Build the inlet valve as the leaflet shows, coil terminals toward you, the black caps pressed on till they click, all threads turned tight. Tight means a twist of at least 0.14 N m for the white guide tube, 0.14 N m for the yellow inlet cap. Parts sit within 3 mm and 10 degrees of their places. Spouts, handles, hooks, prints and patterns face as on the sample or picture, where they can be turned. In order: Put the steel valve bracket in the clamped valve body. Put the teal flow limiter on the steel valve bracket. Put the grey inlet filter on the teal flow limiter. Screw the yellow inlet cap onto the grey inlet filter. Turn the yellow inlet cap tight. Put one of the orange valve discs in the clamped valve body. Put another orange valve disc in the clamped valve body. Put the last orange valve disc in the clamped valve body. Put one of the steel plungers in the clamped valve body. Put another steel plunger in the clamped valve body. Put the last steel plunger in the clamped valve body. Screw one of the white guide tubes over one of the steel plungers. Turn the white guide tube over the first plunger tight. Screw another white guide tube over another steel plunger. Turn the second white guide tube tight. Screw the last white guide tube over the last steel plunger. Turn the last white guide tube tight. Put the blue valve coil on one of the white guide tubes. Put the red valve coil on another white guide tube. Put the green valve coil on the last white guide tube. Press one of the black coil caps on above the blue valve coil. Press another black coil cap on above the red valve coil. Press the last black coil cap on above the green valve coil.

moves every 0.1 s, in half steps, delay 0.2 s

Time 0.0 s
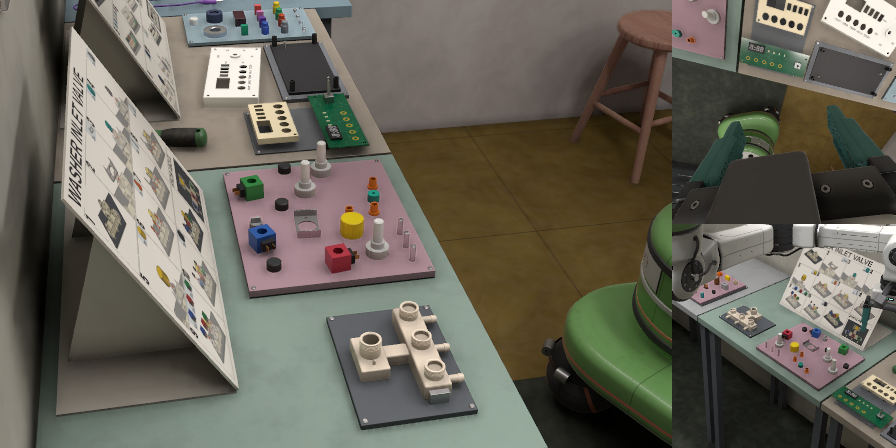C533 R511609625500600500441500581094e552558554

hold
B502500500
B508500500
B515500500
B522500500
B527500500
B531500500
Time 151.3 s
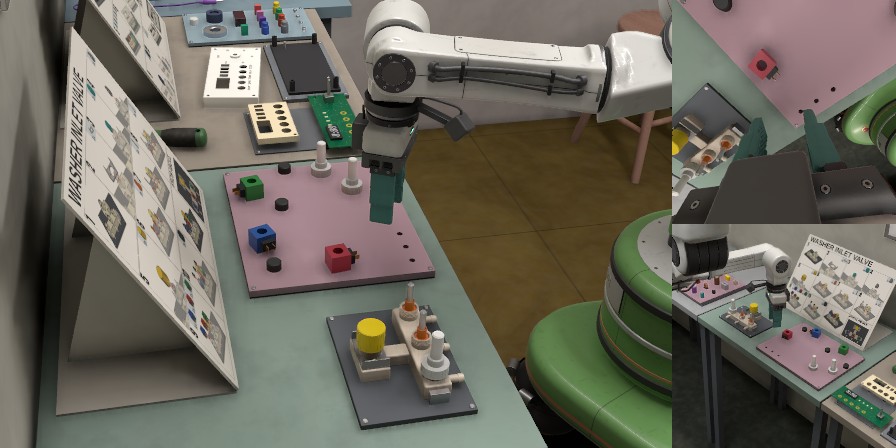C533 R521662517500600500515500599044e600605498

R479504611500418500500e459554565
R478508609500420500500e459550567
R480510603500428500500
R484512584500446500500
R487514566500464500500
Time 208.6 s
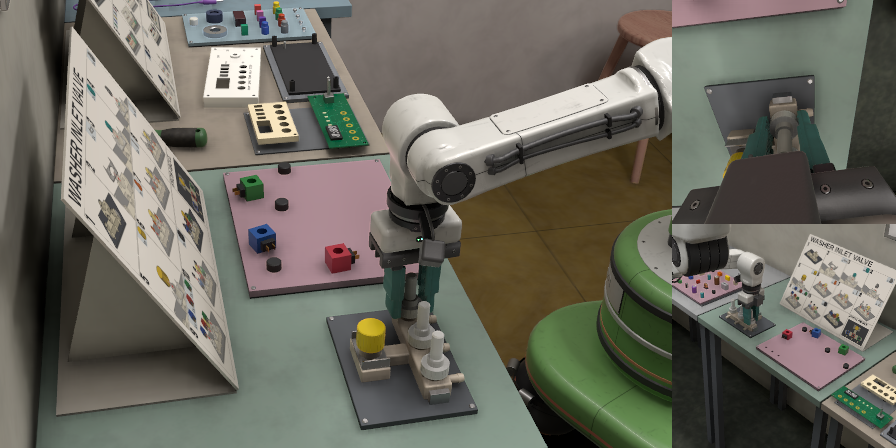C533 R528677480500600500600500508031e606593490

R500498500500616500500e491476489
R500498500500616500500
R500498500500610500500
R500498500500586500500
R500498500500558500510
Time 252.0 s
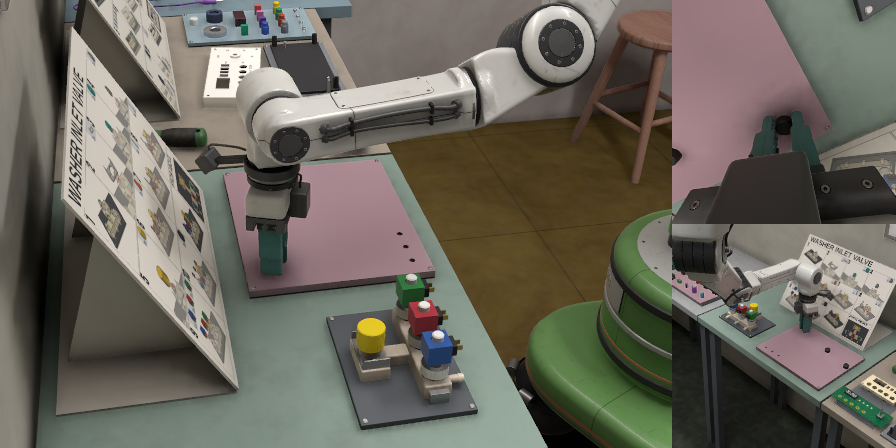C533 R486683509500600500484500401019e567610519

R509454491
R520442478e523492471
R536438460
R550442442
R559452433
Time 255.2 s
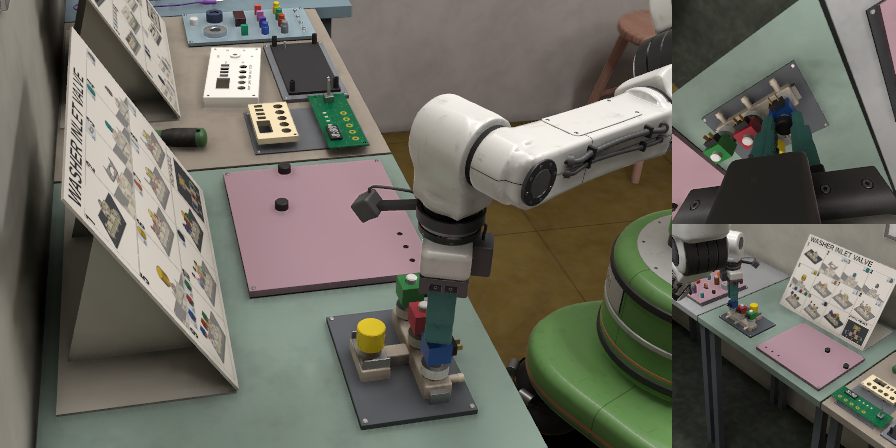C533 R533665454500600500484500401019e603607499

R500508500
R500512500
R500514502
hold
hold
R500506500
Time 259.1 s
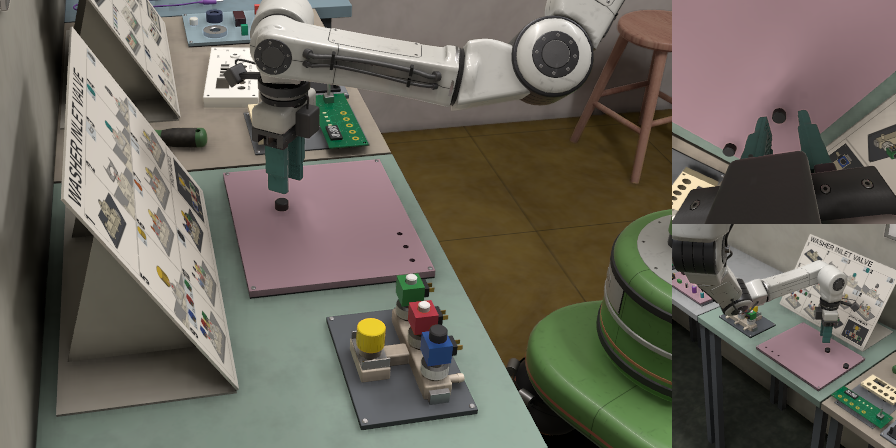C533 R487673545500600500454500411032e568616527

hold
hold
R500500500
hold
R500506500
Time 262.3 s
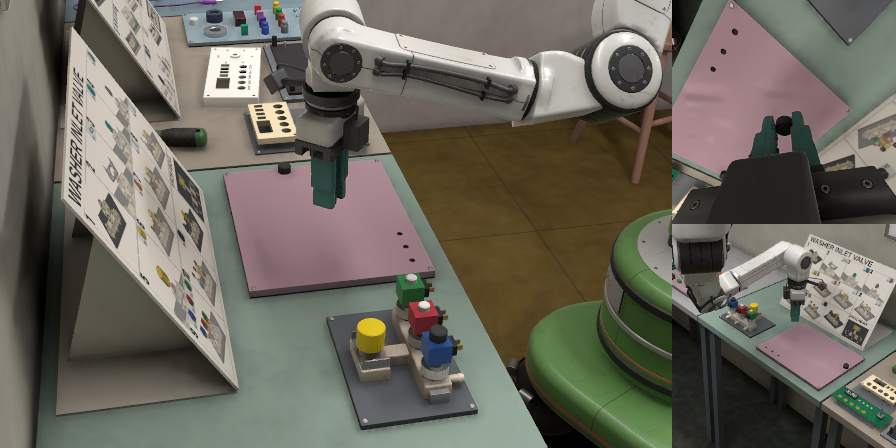C533 R505661513500600500453500412019e586616513

R553488403e545486471
R553488403e543484473
R551492404e539484475
R552494406e535482476
R549496414e532482478
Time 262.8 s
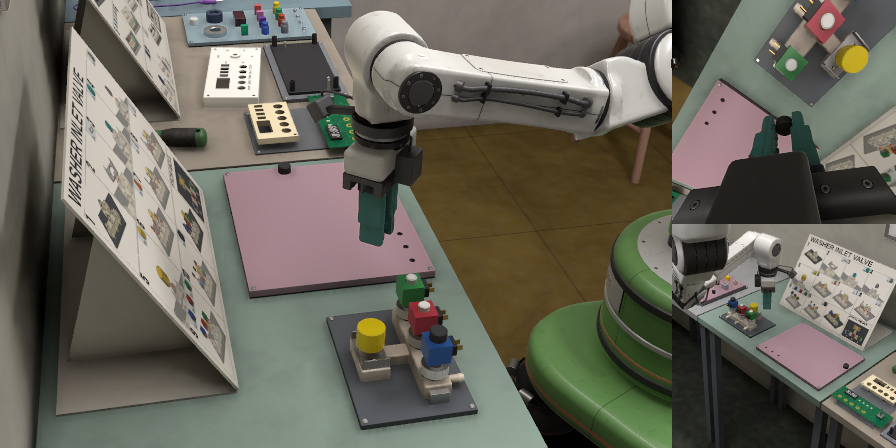C533 R520658485500600500453500412019e600612504

R542500425
R532510442
R522516461
R512520481
R503520494
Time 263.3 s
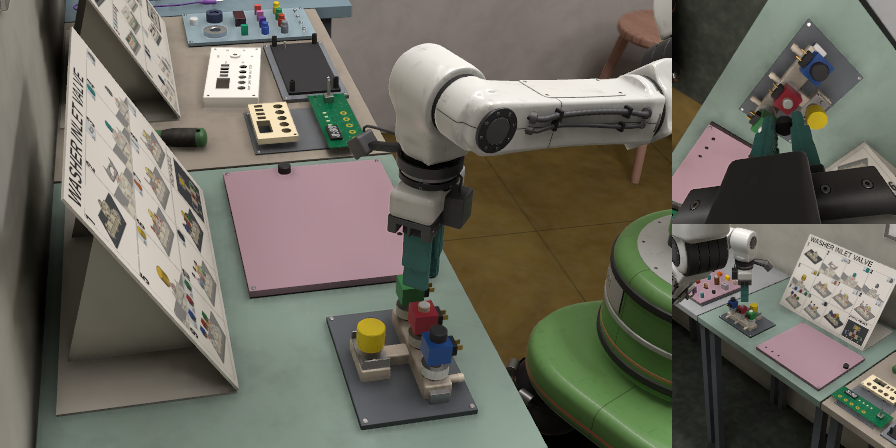C533 R530659468500600500453500412019e606608500

R500518500
R500512500
R500506500
hold
hold
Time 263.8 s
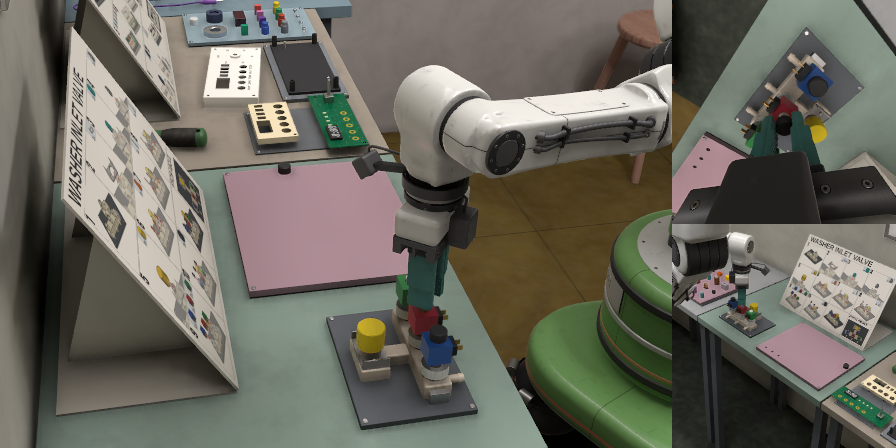C533 R530663466500600500453500412019e606610501

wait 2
R500502502
R500504502
R502506500
R502508500
R500508500
R500508500
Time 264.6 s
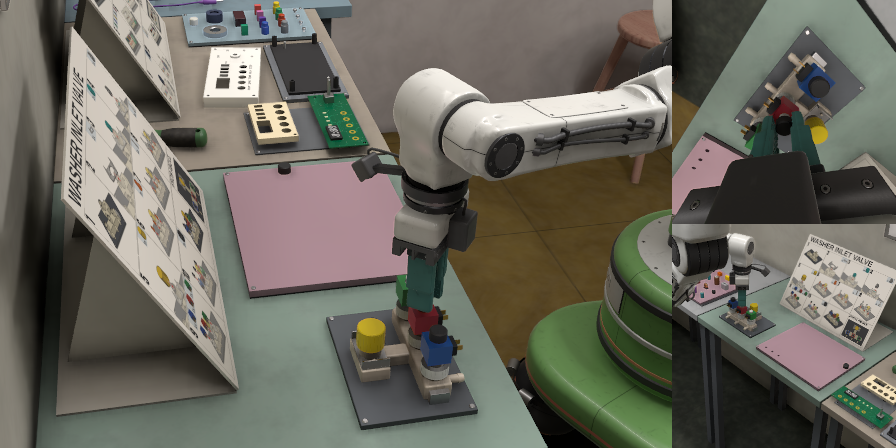C533 R531664467500600500453500412019e606610502

R500510500
R500510500
R500512500
hold
R500514502
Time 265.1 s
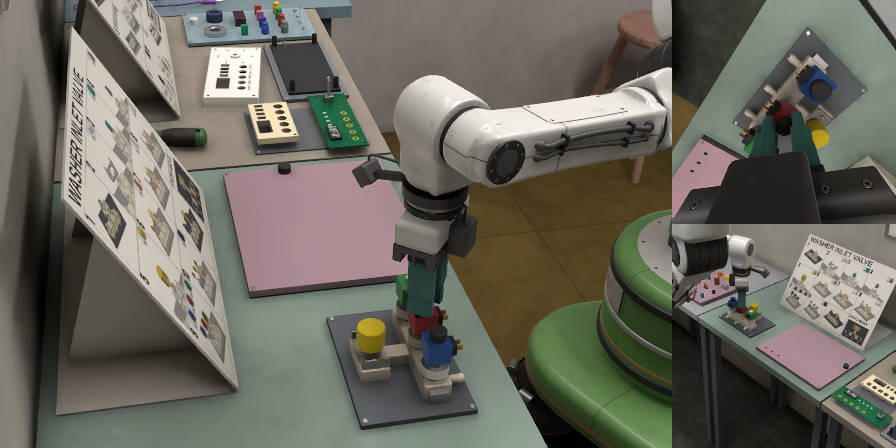C533 R531666467500600500453500412019e606610502

hold
hold
R500506502
R500500502500500500510
R500500502500500500506
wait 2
R500498500
R500490500
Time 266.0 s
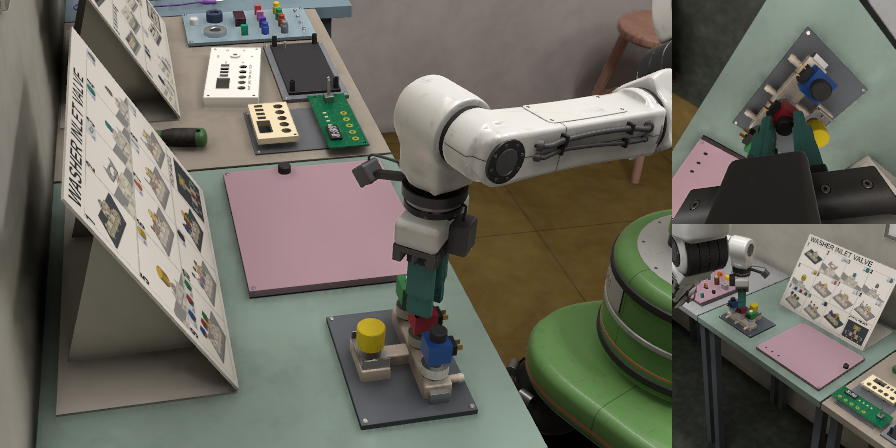C533 R531666467500600500453500412029e606611502

R500482500e503490492
R500480500
R500482500500500500475
R500488500
R500492500
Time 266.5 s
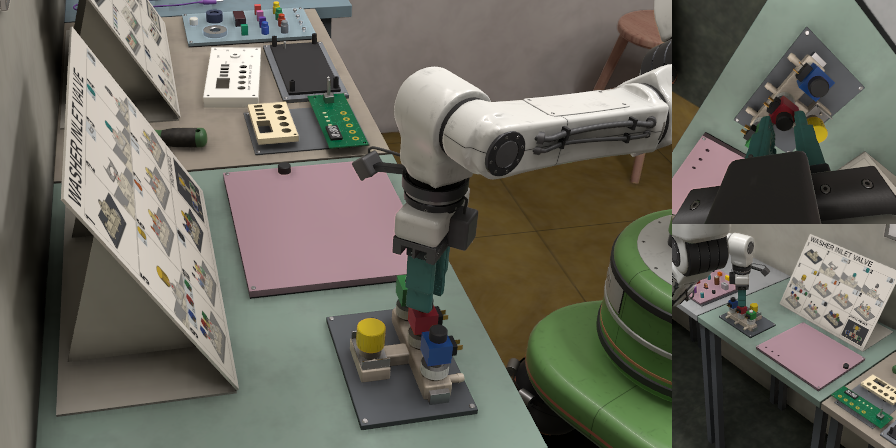C533 R530663467500600500453500412021e606609501

hold
R500500502
R500504500
R500506500
R500506500
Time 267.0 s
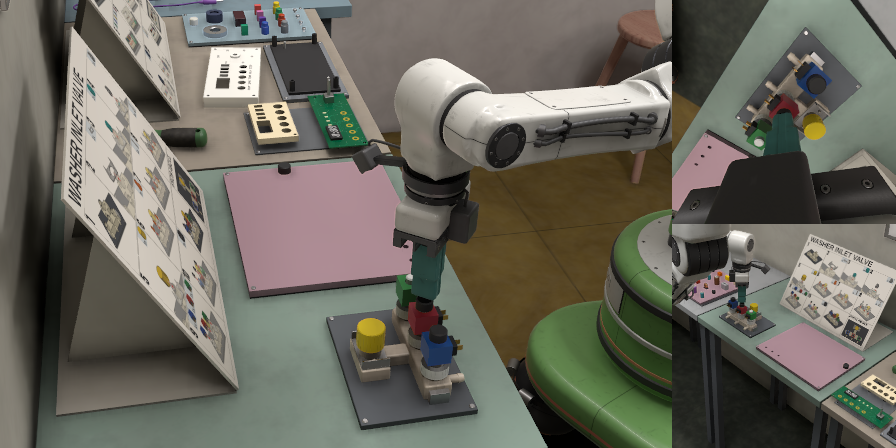C533 R530661467500600500453500412000e606609500

R500508500
R500510500
R500510502
R500512502
R500516502
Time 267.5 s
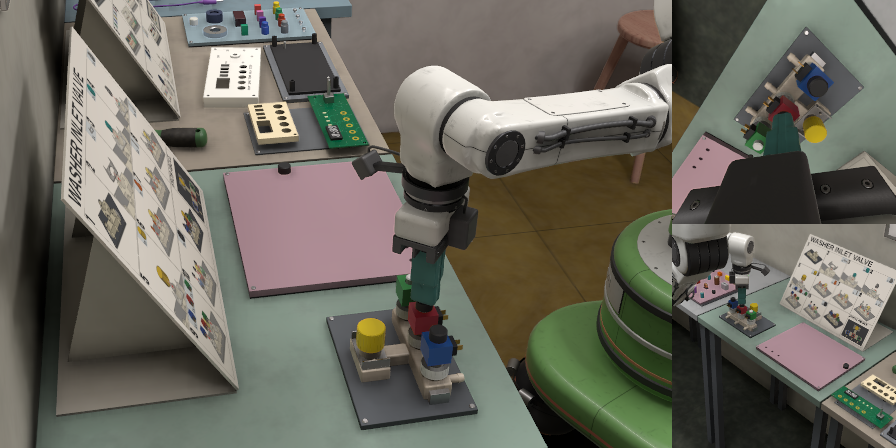C533 R530663467500600500453500412000e606609501

R500520502
R500524502
hold
R502524502
hold
hold
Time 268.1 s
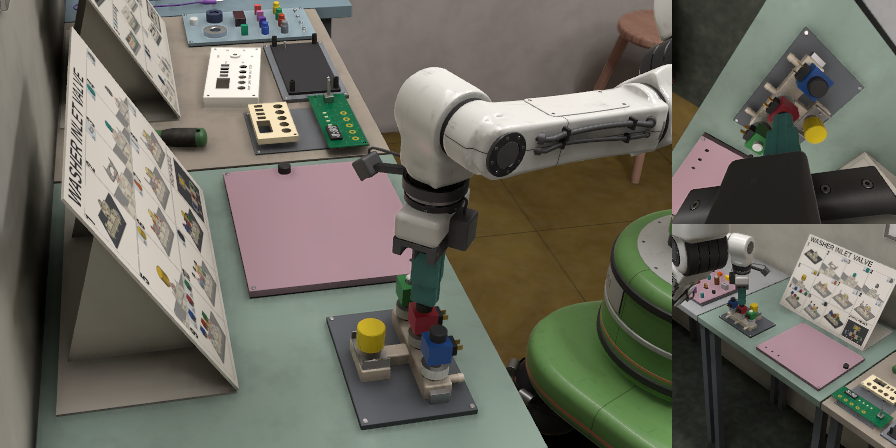C533 R530664466500600500453500412000e606610501

R500510502
R500498502
R500488502
R500478504
R494476515
R486480534500502500532e498500500
R475488561e491508507
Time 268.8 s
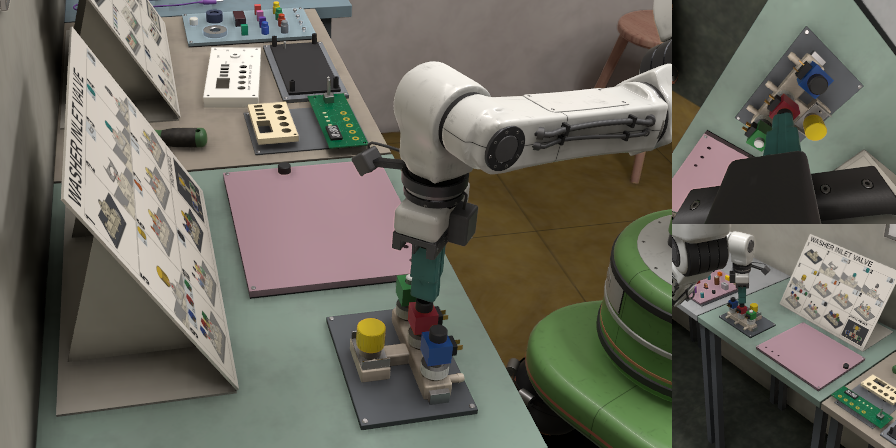C533 R530661467500600500453500412000e606609501

R467494582500504500500e486516516
R459502597500506500500e479522525
R457506602500506500500e473522527
R458508604502506500500e469522528
R458510605502506500500e465520528
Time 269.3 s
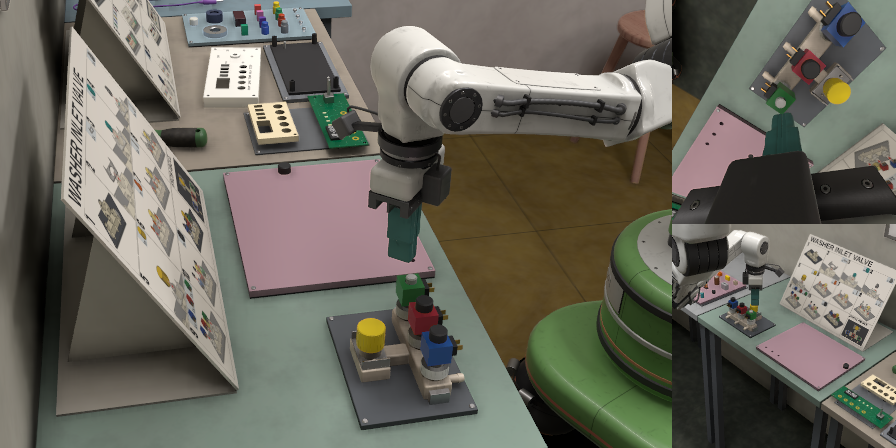C533 R522659486500600499450500413008e602613505

R456510606500506500500e463516528
R456512604500508500500e459514529
R458512604500508500500e457514529
R458512604500506500500e455512529
R458512604500506500500e453508532
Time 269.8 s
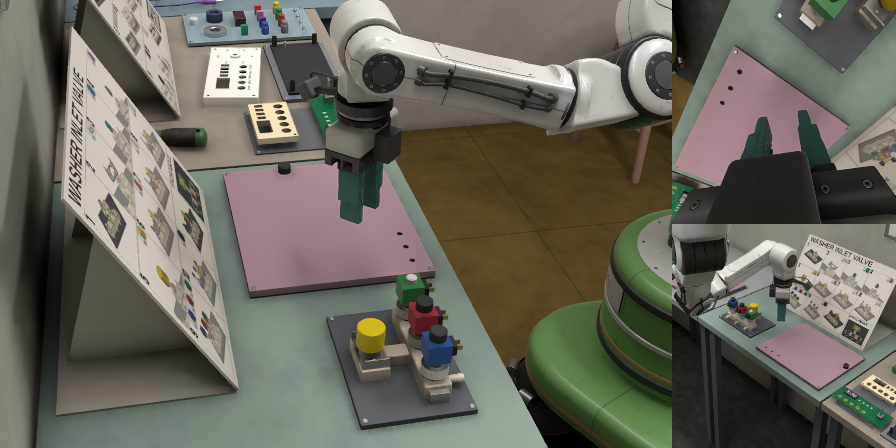C533 R511662513500600500445500416032e592618513

R458514604500506500500e452506534
R457516602500506502500e450504536
R457516602500506502500e446500536
R457516602502506500500e444498539
R457516602502508500500e443496543
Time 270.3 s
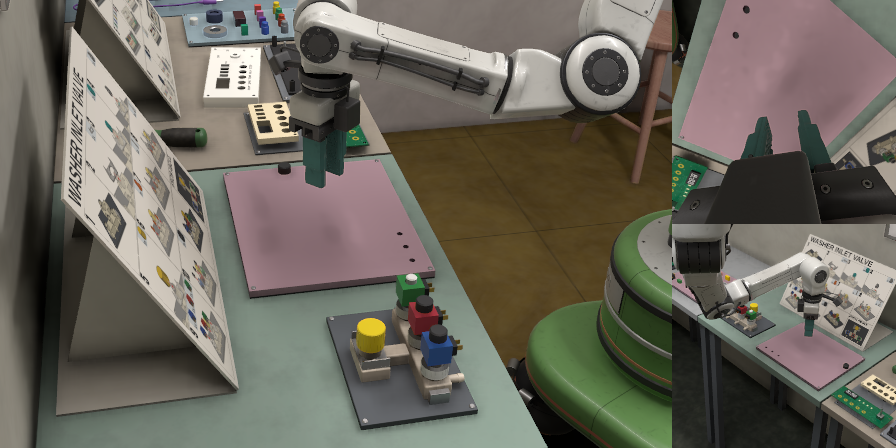C533 R500666541500600500441500420032e578619522

R459518597e444494543
R464520591500506502500e448492542
R470522574
R478520557
R486518536500502500500
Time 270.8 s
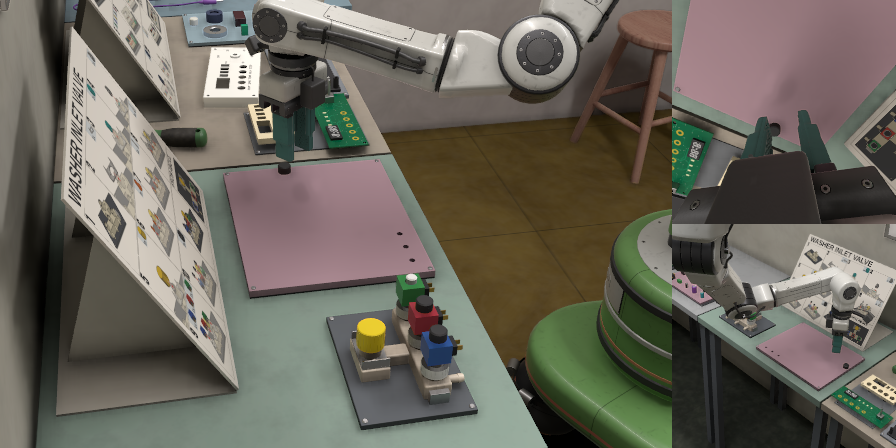C533 R489671566500600500436500423032e564617533

R492514519
R497508506
hold
hold
hold
